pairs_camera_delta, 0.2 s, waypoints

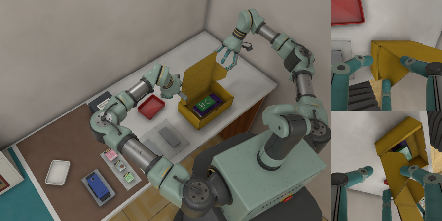R 269 -227 1367, -38 72 58, -36 46 -81, 58, tips 0 -37 147, 32 18 146, -32 19 147. L 54 -79 1266, 34 23 91, 18 -97 17, 57, tips 0 36 146, 32 -19 146, -32 -19 147. Base. Camera 1195, 0 -56 -83

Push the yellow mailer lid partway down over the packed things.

R: position x=-8 y=+18 z=-8 rotation rx=-0.2 ry=+0.3 rz=-0.5 grip=+1 thumb thumb_x=+0 thumb_y=+0 thumb_z=+0 index index_x=+0 index_y=+1 index_z=+0 middle middle_x=+0 middle_y=+0 middle_z=+0 | L: position x=+21 y=-1 z=+6 rotation rx=-0.9 ry=+0.1 rz=+0.0 thumb thumb_x=+0 thumb_y=+0 thumb_z=+0 index index_x=+0 index_y=+1 index_z=+0 middle middle_x=-1 middle_y=+1 middle_z=+0 | base forward=+0 left=+0 turn_left=+0.0
